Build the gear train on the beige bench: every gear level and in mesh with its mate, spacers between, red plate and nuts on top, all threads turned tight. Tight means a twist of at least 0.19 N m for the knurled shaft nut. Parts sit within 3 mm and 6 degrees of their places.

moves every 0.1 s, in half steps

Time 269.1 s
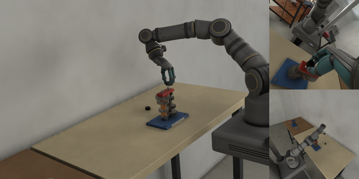C518 R521611611500600500554500416017t512523604i520554605m505552604e577562604

hold
R497504500
R497508500
R497514500
R497514500
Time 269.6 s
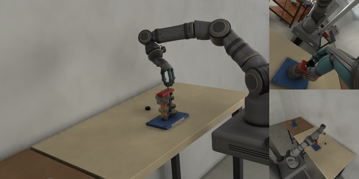C518 R520612611500600500554500416017t512523604i520554605m505552604e577562604

R500516500
R500516500
hold
hold
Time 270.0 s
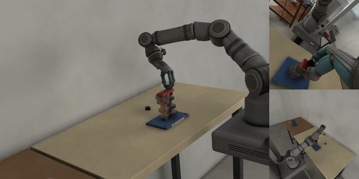C518 R520615611500600500554500416017t512523604i520554605m505552604e576563605

hold
hold
Re493490490
Re486480478
Re482472467
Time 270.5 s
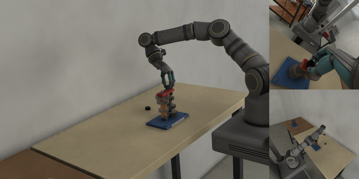C518 R520615611500600500554500416017t512523604i520554605m504552604e576562604

Re480472463
Re478476462
Re478480465
hold
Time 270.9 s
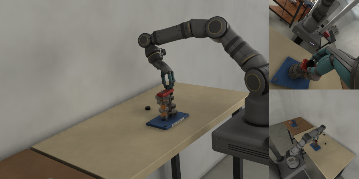C518 R520615611500600500554500416017t512523604i520554605m504551604e573558598

hold
hold
hold
R500500500500502500500
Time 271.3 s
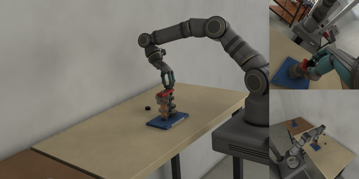C518 R520615611500600500554500416017t512523604i520554605m504551604e572557596

R502500501500522500500t502521493i498487496m500491497
R502500501500550500500t502524492i498486495m500490496
R502500501500588500500t503525491i498485495
R503500502500618500500m500489495
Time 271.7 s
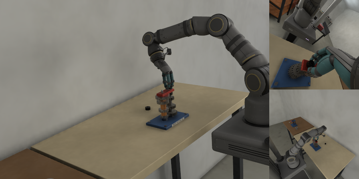C518 R520615611500600500527500404016t510524604i521552605m505551604e575555596

R502500501500638500500
R502500501500646500500t506525491
R500500503500648500500
R502500501498650499500t508526490
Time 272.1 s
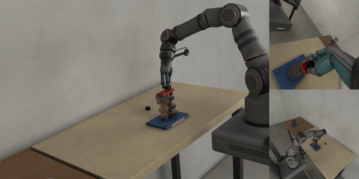C518 R520615611500600500449500414015t509523604i521552605m505551604e586545589

R502500501498650499500
R502500501498650499500
R502500501500650500500
R503500500500646500500t509526490
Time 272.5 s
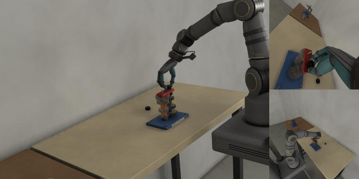C518 R520615612501600499402501481015t509523604i521552605m505551604e595537572

R503500500500634500500
R501500498500618500500
R502500497500606500500
R500500497502598501500
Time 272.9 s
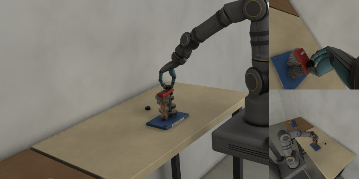C518 R521615612501600499411501546016t511524604i521553605m505551605e599535558

R500500497502594501500
R498500496502594501500t508525491i496485494e470506446
R497498498500604500500
R497498498500620500500e417526423
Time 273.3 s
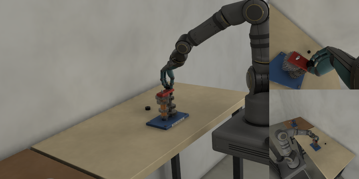C518 R521615612499600498449501586016t512524604i519553605m504551605e596536550

R496498499501634498500
R496500499503644500500
R496500499501648498500
R496502499500650500500
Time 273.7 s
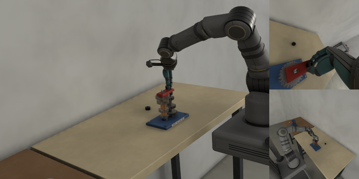C518 R521615612499600500526500597016t512523605i519553605m504551605e577544536

R496502499500650500500
R494502501498648499500e376590542
R496502502498648499500
R495502504498648499500
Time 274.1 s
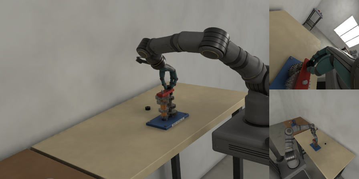C518 R521615611499600501589501546016t513523605i519553605m504551604e556559539

R495502504500634500500
R497500505500612500500e455544583
R498500506500576500500
hold
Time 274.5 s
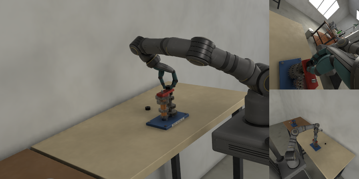C518 R521615611500600501599500487016t513523605i519553605m504551604e547567552

Rt505526490m500490496
hold
hold
Rt504523492i499486495m500491496
R499500504500496500500t502511497i500494498m501496498
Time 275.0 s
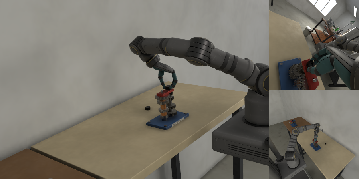C518 R521615611500600501599500484016t512523604i519553605m504551605e546568554

R499498504500478500500t501500500i499500500m501500500
R499496504500456500500t501499500i499501500m500501500
R501490506500418500500t501498500i499501500m500501500
R499486504500386500500t501498500i500502500m500502500e550448423
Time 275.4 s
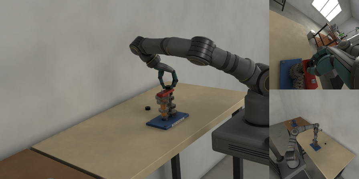C518 R521615611499600501600500503020t512521605i519556606m504553605e548566550

R500482503500362500500t501496500i500503500m500503500e576430414
R499482502500354500500t500495500i500506500m501507500e598418422
R500488500501350498500t500497500i501504500m501507500e616412441
R500492500501350498500t500499500m501505500
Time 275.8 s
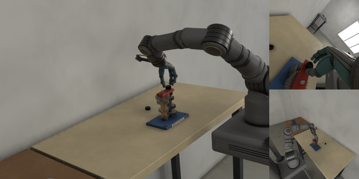C518 R520612612498600500570501571030t512517605i519561606m505560605e561554538

R500496500501350498500m501501500
R500498500501350498500
R500502500501352498500
R498506499501356498500
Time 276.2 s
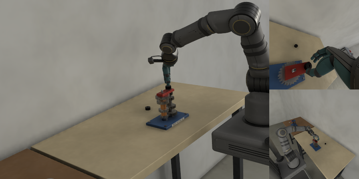C518 R521611612499600500493500600031t512517605i520561606m505561605e584540540

R498508499500370500500
R497508500500382500500
R499504502500394500500
R500502503502398501500
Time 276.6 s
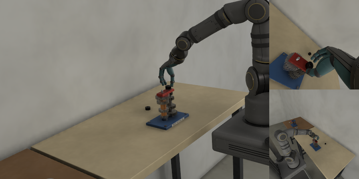C518 R520612611500600498431501572031t512517605i520561606m506561605e598535551

R502500504502400501500
R499498504502398501500
R499498504502386501500
R498496503502370501500
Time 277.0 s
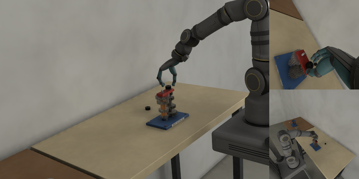C518 R521612611501600499403502523031t512517605i520561606m506561605e599535560

R498498503500358503500
R499498502500352503500
R500500503499352502500
R502500501499352502500
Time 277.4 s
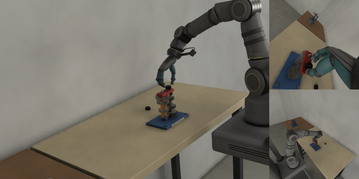C518 R520612611501600500416501446031t512517605i520561606m506561605e591538575

R502504501499352502500
R502508501500352500500
R503512502500352500500
R502514501498356499500
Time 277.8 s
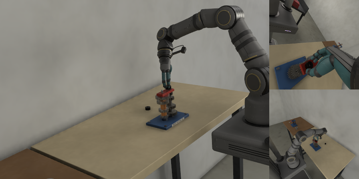C518 R520613611500600501483501401031t512517605i520561606m506561605e580547590

R502512501498374499500
R500510500498400499500
R502504501500436500500
hold
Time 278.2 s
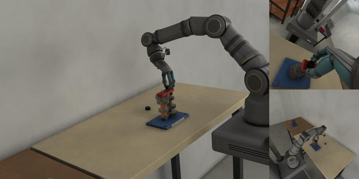C518 R520615611500600500544500410031t512517605i520561606m506561605e572555593

hold
hold
R500500500
hold
Rt500506500i500494500m500495500
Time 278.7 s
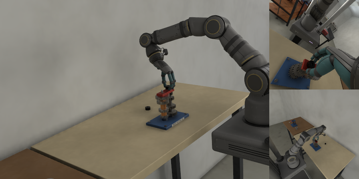C518 R520615611500600500548500413031t512517605i520561606m506561605e571555593

R500500500500502500500
Ri500494500m500495500
R500498500500504500500t500501500i500494500m500495500
Ri500494500m500495500
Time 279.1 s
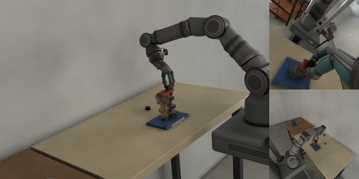C518 R520615611500600500547500412021t512521605i520554606m506555606e571555593

R502498501500504500500i500499500m500495500
R500500503500514500500t501507499i499496499m500498499
R500500503500530500500t502518495i499491497m499494497
R500500503500562500500t503526491i498487495m499490495
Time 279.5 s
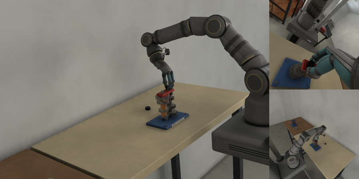C518 R520615611500600500538500408018t512523605i520553606m505553605e572555593

R500500500500598500500t502520493i498489496m499492496
R500498500500626500500t502520494i498488496m500491496
R500498500500642500500
R500498500500648500500t503521493
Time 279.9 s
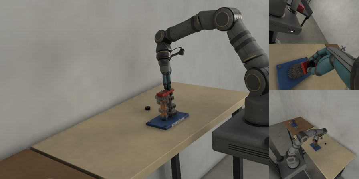C518 R520615611501600501472501404017t511523605i521552605m505552605e580548590

R500498500500648500500t504523492i497488496m500490496
R499498502500648500500t505525490i497487495m499489495
R499498502500648500500t506528489i497486495m499488495
R499498502500650500500
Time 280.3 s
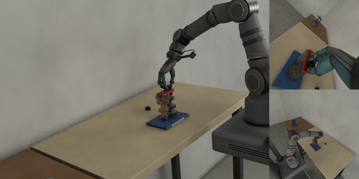C518 R520615611501600500410501457016t511523604i521552605m505552605e591538576

R500498500502650501500
R502500501502640501500
R502498501502624501500
R500498500502608501500
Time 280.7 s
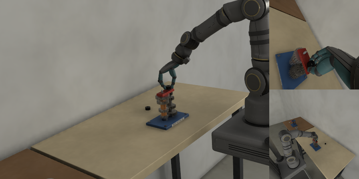C518 R520615611501600499405501533016t511524604i521552606m505553605e599535561

R498498499502598501500e500500446
R498498499502596501500e479504440
R498498499500596500500t507526490i497484494m500486494
R497496500500604500500e441516431
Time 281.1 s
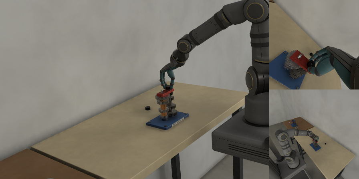C518 R521615611500600499436501577016t511524604i522552606m505553606e597535552

R497496500500620500500
R497496500501636498500e384552407
R497498500501646498500
R497498500501648498500t507527489
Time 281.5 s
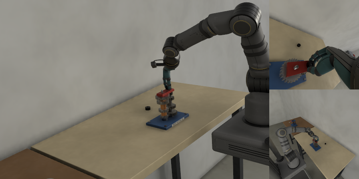C518 R521615612499600500506501600016t511523604i522551606m506553606e582542538

R497500500500648497500
R497498500500648497500
R497498500498648499500e379586546
R497498500498648499500e398574577
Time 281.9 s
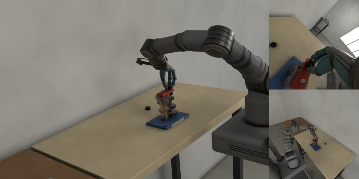C518 R521615611499600501578500562016t511523604i522551606m506553606e559557536

R497498500498648499500t508528489i495485494
R497498500498638499500e437554602
R497498500498618499500
R497498500498588499500
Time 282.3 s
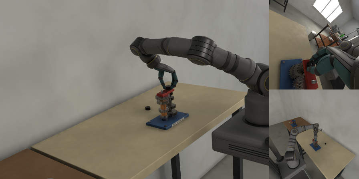C518 R521615611500600501600500492017t513523605i520552606m506552606e547566551

R499498502497552500500
hold
hold
R499496502500500500500
